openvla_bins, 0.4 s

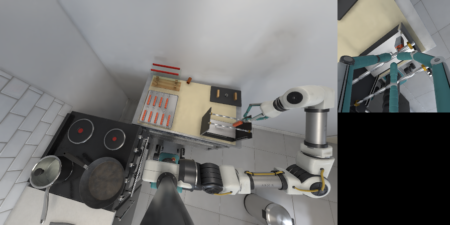R 477 35 694, -8 32 94, 18 93 -31, 12, tips 0 -12 199, 12 7 199, -10 6 199. Camera 913, -1 -36 -93

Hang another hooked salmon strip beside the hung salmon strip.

69 92 136 126 145 166 19 128 125 129 132 130 130 124 130 129
